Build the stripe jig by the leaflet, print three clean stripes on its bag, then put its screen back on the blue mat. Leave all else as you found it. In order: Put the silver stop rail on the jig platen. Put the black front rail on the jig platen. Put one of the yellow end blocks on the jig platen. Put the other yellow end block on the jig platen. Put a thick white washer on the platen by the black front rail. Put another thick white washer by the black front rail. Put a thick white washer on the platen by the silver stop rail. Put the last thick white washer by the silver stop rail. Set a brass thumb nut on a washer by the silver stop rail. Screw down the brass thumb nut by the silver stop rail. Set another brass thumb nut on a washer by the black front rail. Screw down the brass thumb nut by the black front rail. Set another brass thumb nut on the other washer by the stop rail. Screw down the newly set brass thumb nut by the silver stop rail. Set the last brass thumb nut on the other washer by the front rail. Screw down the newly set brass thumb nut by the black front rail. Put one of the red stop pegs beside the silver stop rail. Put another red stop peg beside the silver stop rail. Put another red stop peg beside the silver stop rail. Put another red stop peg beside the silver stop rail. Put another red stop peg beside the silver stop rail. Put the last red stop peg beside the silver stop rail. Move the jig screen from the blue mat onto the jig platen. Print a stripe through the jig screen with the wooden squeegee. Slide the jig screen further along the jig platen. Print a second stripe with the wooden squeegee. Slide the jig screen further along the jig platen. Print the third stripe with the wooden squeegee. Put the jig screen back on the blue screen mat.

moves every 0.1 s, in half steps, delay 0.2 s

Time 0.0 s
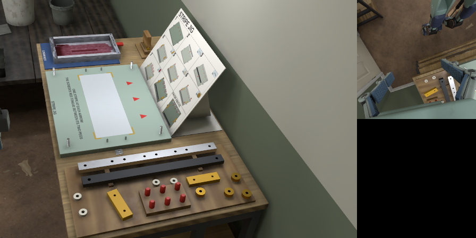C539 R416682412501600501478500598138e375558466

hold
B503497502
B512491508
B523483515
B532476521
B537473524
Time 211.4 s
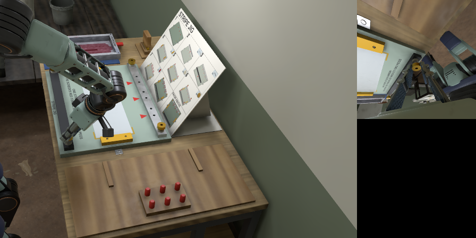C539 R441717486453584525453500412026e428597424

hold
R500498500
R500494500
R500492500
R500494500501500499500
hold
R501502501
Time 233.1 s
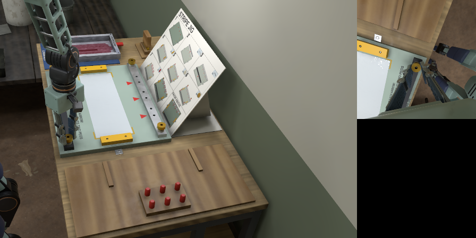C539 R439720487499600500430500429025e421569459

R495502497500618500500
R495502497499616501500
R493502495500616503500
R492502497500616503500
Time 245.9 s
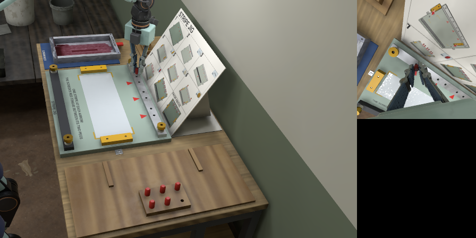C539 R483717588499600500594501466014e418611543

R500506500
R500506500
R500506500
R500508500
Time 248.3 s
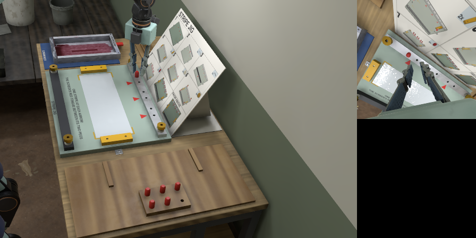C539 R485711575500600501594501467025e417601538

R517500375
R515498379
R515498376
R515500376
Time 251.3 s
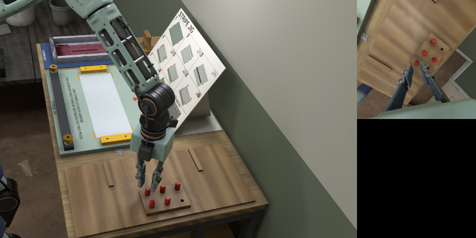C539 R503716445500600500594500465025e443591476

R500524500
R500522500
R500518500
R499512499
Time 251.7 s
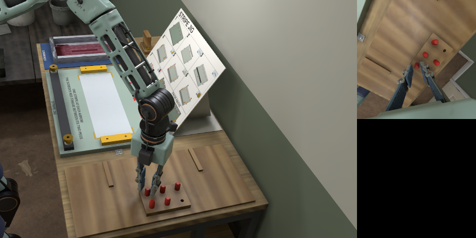C539 R503721445500600501594500465025e445594476

R500506500
R500502500
R500502500500500500474
hold
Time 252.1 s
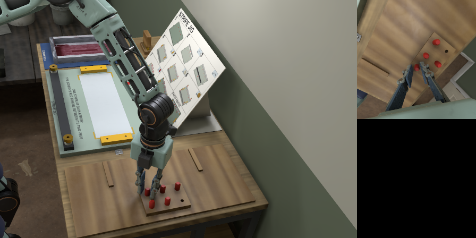C539 R503724445500600500594500465025e446595475

hold
hold
hold
hold
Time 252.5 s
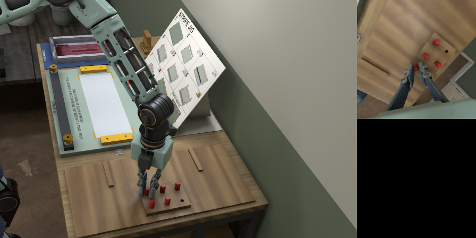C539 R503724445500600500594500465015e446596475

hold
hold
R500486500
R500472500
R498450504
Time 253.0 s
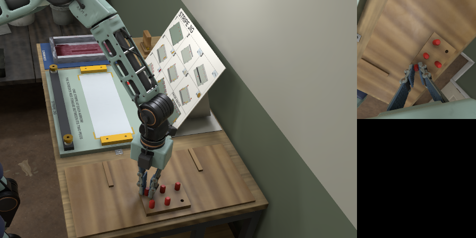C539 R503724445500600500594500465014e446596475

R499436511
R497438530
R493454552
R492474577
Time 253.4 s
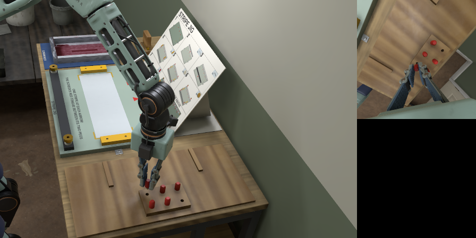C539 R503714446501600501594500465014e442590477

R489490599
R487498611
R486500620
R485500618
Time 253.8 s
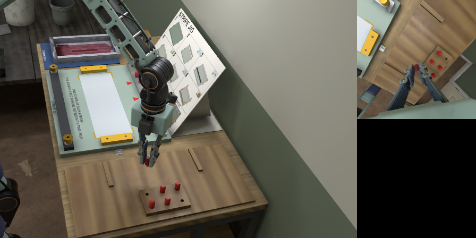C539 R501707462500600500594500465014e437584486

R486500620
R485500618
R486500620
R487500617
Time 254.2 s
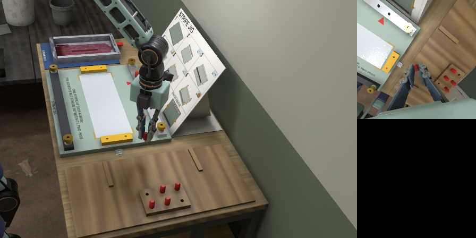C539 R498707488500600500594500465014e431582500

R486500620
R485500618
R485500618
R486498620
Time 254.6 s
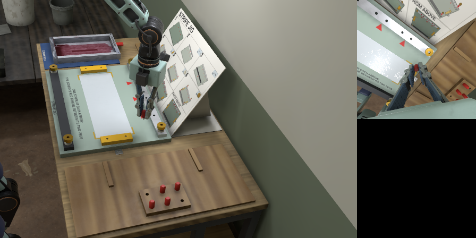C539 R495707515500600500594500465014e426583512

R485500618
R486500620
R486500620
R487500617
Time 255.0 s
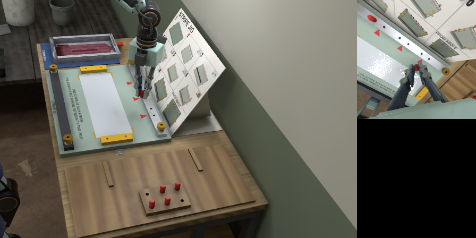C539 R491707541499600500594501465014e421588524

R487502611
R489508596
R492516575
R495530548
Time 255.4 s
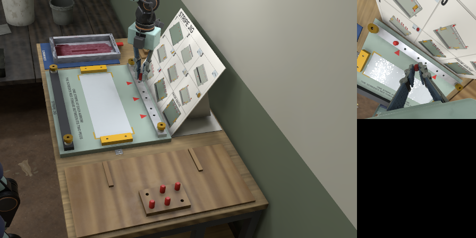C539 R488707566499600500594501465014e418596534

R497540527
R499536511
R500524503
R501512499
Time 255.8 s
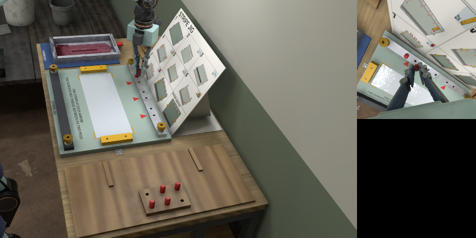C539 R486713578499600500594501465014e419605539

hold
hold
hold
hold
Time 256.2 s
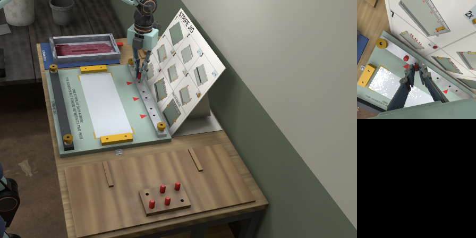C539 R487716578499600501594501465014e420606539

R499502501
R498504504500498500500
R498506507
R500506503499498501500
R500506500
R500506500
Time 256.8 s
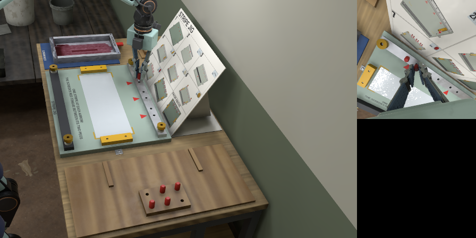C539 R486717579499600500594501466014e420607540

R500506500
R500506500
R500506500
R500506500
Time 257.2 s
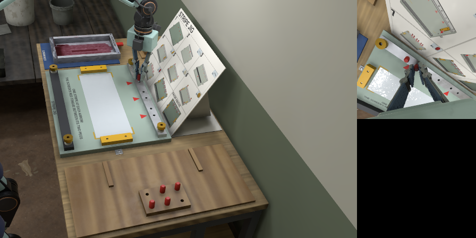C539 R486719579499600500594501467014e420608540

R500508500
R500510500
R500508500
R500506500
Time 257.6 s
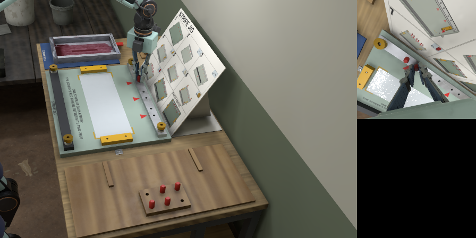C539 R486720579499600500594501467014e420609540

R500504500
hold
hold
R500500500500500500511
hold
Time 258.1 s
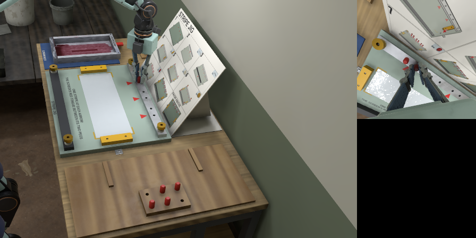C539 R486721579499600500594501467014e421610540

hold
hold
R500494500
R500480500
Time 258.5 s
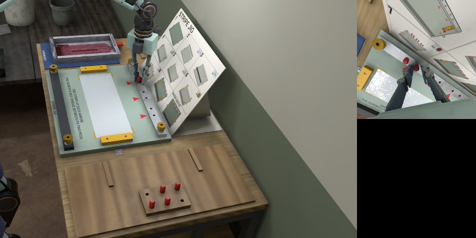C539 R486721579499600500594501467026e421610540

R500464497
R500452492
R503456473
R508474449
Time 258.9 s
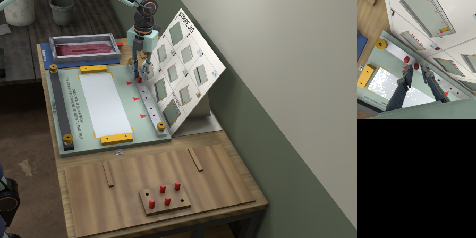C539 R486717579499600500594501467025e420608540

R513490421
R514496399500500500500
R515498382
R517498375
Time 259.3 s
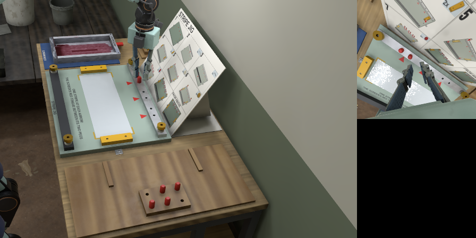C539 R488711571499600500594501466026e420599535

R517498378
R517498375
R517500375
R517500378
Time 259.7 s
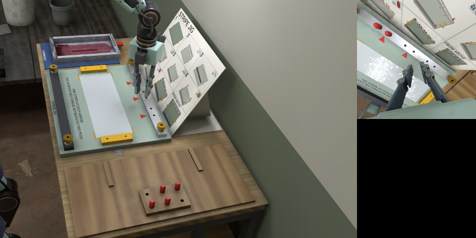C539 R492711542499600501594501466026e423590524

R517500378
R517498378
R517498375
R518500376500502500500
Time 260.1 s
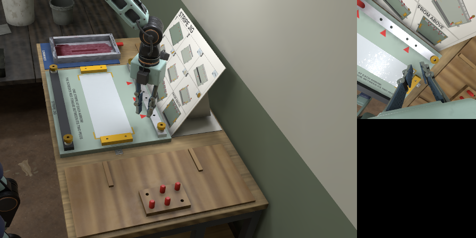C539 R495711515499600501594501466026e428585512

R517500378
R517500375
R517498375
R517500375
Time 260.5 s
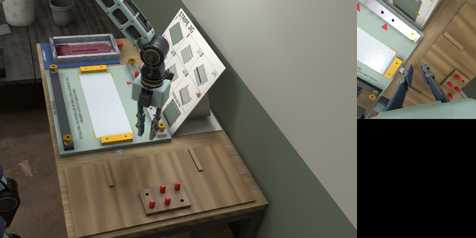C539 R499710488500600501594501466026e434584499

R517500378
R517500375
R518498385
R514500399
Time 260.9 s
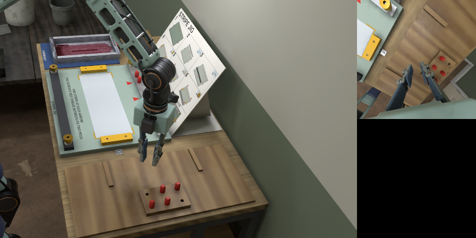C539 R503710460499600501594501466026e439587485

R511506420
R506520444
R505526469
R502526487
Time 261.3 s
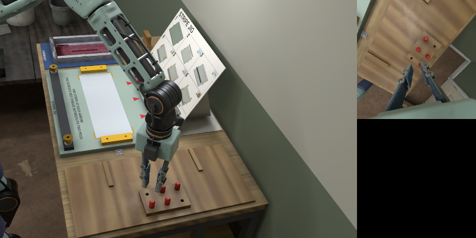C539 R506711438500600501594501466026e443592472

R500516497
hold
R501502501
R501500501
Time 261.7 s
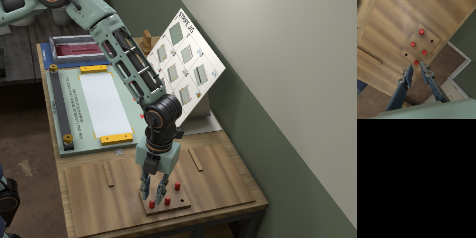C539 R507716434500600501594500466026e445595469

hold
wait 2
R501506504
R501514507
R501520504501500499500
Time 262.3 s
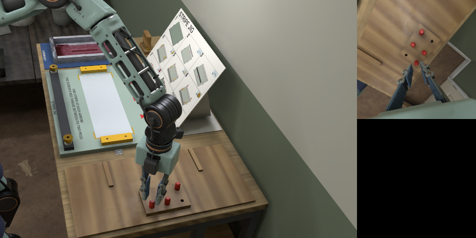C539 R507716434500600500594500466026e445595469

R501522501
R500524500
R500524500
R500518500
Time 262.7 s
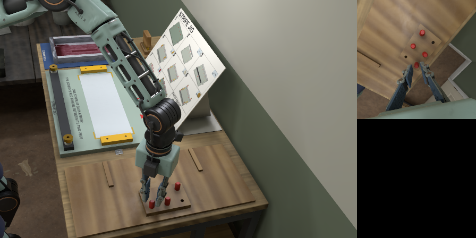C539 R507719435500600501594500466026e446597469

R500510500
R500506500
hold
hold
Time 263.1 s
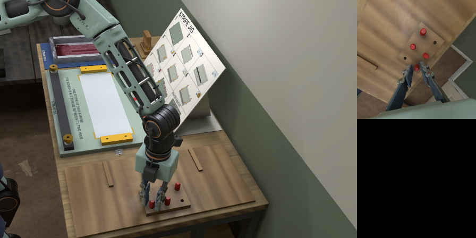C539 R507723435500600501594500466025e448599469

R500500500500500500474
hold
hold
hold
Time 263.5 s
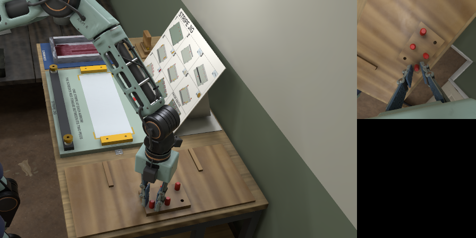C539 R507724435501600501594500466023e448600468

hold
hold
hold
hold
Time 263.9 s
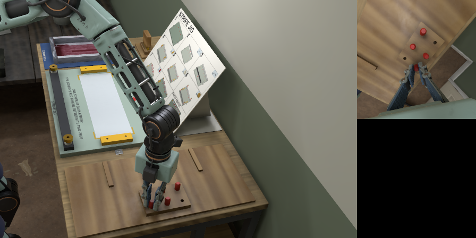C539 R507724435501600501594500466014e448600468

R500486500
R499470501
R500446506
R499432514
R497440535
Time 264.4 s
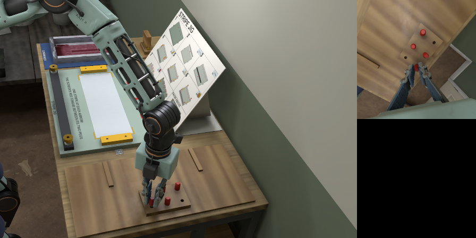C539 R507719435501600501594500466014e447598469

R494456559
R490478587
R487492608
R486498620
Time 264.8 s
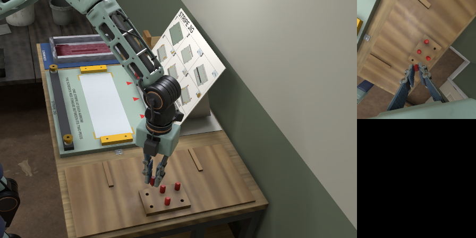C539 R506708445501600501594499465014e442589474

R486500625
R485500627
R488500624
R488498624
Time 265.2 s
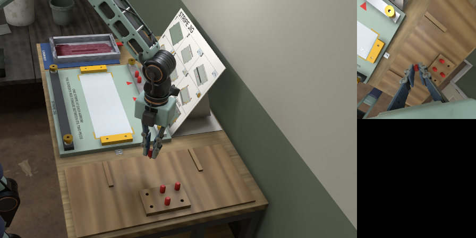C539 R503707471500600501594500466014e437584489

R485498624
R485500627
R485500627
R488500624
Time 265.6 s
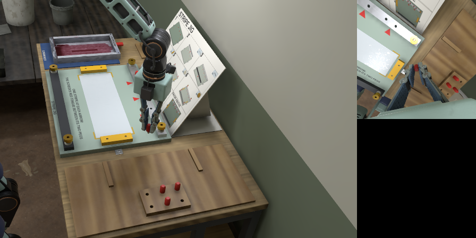C539 R499707498500600501594500465014e431583502

R486500622500500500500
R486500625
R486500622
R488500621
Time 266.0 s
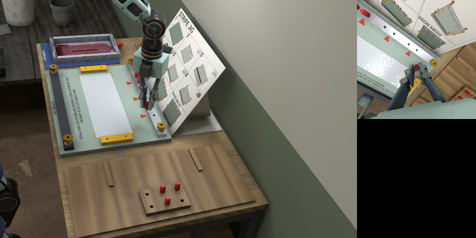C539 R496707526500600500594500465014e426586516

R488500618
R487506603
R490514587
R494530556
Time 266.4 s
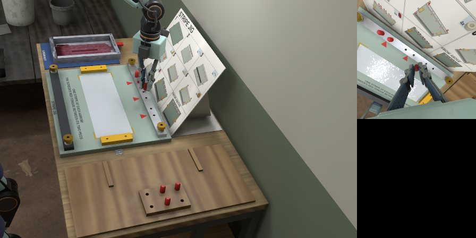C539 R493707552500600500594501466014e422592527

R497540532
R499538514
R500528503
R501514499
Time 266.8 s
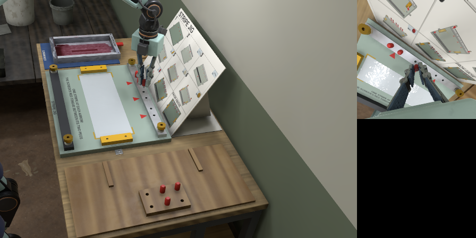C539 R492714563499600500594501466014e422599533

hold
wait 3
R499502501
R498504507500498500500
R498506507
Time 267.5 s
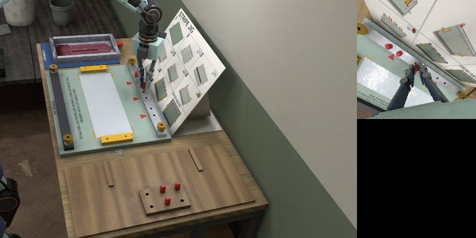C539 R492716563500600501594501466014e423601534

R498506504500498500500
R500506500
R500506500
R500506500
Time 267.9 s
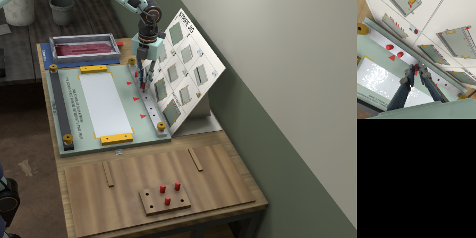C539 R491718564500600501594501467014e423602534

R501506501
R501506501
R500506500
R500508500
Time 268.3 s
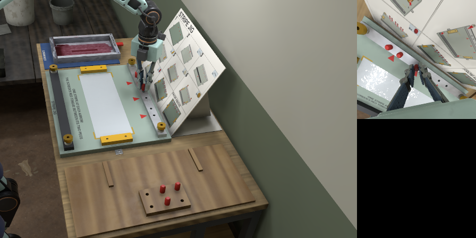C539 R492719564500600501594501467014e423603534

R500510500
R500508500
R500506500
hold
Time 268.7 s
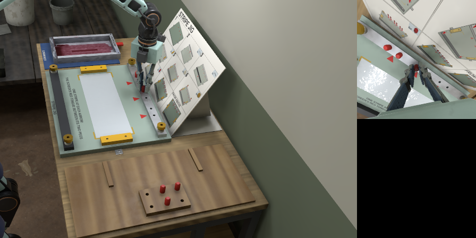C539 R492721564500600501594501467014e424604535

R500502500
hold
hold
R500502500500500500511
hold
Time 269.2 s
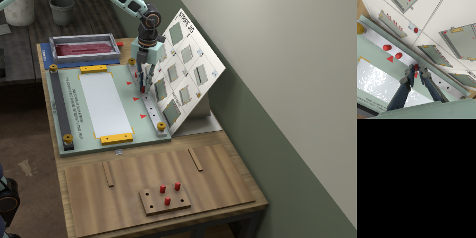C539 R492721564500600501594501467014e424605535

hold
hold
R500494500
R500482500
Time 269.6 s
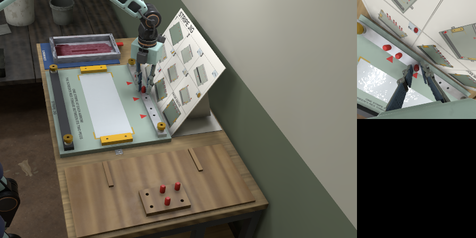C539 R492722564500600501594501467025e424605535

R500466497
R502452493
R505452479
R508470455
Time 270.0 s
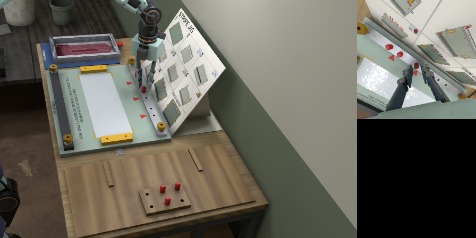C539 R492716564500600501594501467025e423602534

R514486429
R521494403
R523498388
R522500381
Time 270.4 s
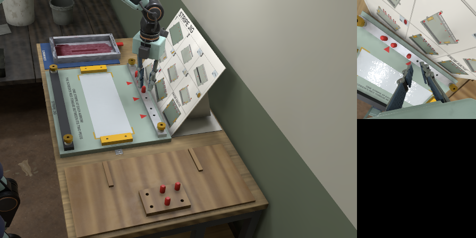C539 R493711555500600501594500467025e423596529

R524500379
R523500382
R523498382
R524498379499502501500
